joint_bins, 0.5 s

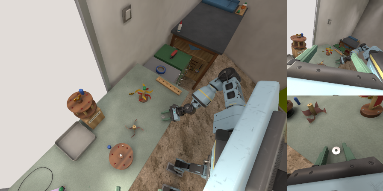R joints 35 89 -69 130 -29 -27 -84, 361 -344 816, 72 28 -64, 39 -92 2, 45. L joints 81 54 -23 130 -72 49 3, 397 118 1298, 28 -95 -11, -95 -29 10, 110. Torso joints 449. Base. Camera 424 75 1757, 13 -50 -86, -94 -34 5

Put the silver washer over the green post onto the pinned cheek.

127 128 128 127 123 130 133 1 129 127 127 128 127 128 129 255 128 128 128 128
